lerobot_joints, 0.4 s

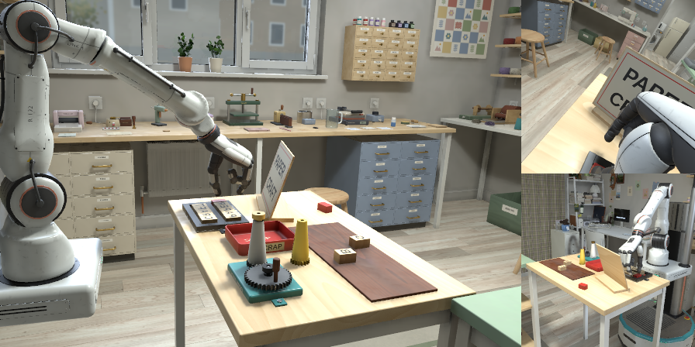R joints -21 -3 124 -7 24 15, 549 228 59, -3 20 -98, 100 9 -1, 28, tips 22 32 177, 22 101 178, 9 62 105, -14 57 93, -31 56 84. Torso joints 346. Camera 283 -1052 435, 26 93 -24, 96 -26 3
{"j1.pos": -21.3, "j2.pos": -3.1, "j3.pos": 124.4, "j4.pos": -7.0, "j5.pos": 23.7, "j6.pos": 15.0, "grip.pos": 20, "thumb_x.pos": 21.5, "thumb_y.pos": 32.1, "thumb_z.pos": 176.9, "index_x.pos": 21.8, "index_y.pos": 100.6, "index_z.pos": 178.2, "middle_x.pos": 9.1, "middle_y.pos": 61.9, "middle_z.pos": 105.1, "ring_x.pos": -14.0, "ring_y.pos": 56.7, "ring_z.pos": 93.4, "little_x.pos": -30.8, "little_y.pos": 56.1, "little_z.pos": 83.7, "t1.pos": 346.0}

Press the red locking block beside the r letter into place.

{"j1.pos": -22.5, "j2.pos": -2.1, "j3.pos": 124.1, "j4.pos": -13.9, "j5.pos": 23.2, "j6.pos": 21.5, "grip.pos": 20, "thumb_x.pos": 21.7, "thumb_y.pos": 32.4, "thumb_z.pos": 176.4, "index_x.pos": 21.6, "index_y.pos": 99.8, "index_z.pos": 177.7, "middle_x.pos": 8.8, "middle_y.pos": 62.2, "middle_z.pos": 104.9, "ring_x.pos": -13.9, "ring_y.pos": 56.6, "ring_z.pos": 92.8, "little_x.pos": -29.8, "little_y.pos": 55.1, "little_z.pos": 84.3, "t1.pos": 346.0}
